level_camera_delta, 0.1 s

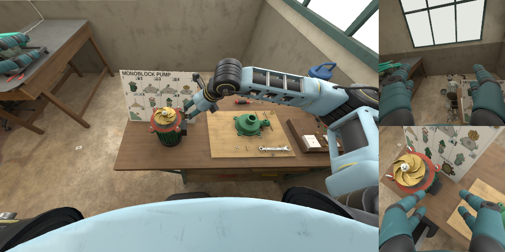R 28 402 337, -30 90 30, 80 7 59, 62, tips 19 -38 131, 19 40 131, -19 40 131, -19 -40 131. L -456 147 321, -12 7 99, 98 14 11, 112, tips 19 66 131, 19 -66 131, -19 -66 131, -19 66 131. Base. Camera 675, 0 84 54, 100 0 0

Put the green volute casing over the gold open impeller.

R561502539489515498487t500503500i500493500m500493500r500506500 L500500500500500500500i500500500m500500500 B500500500
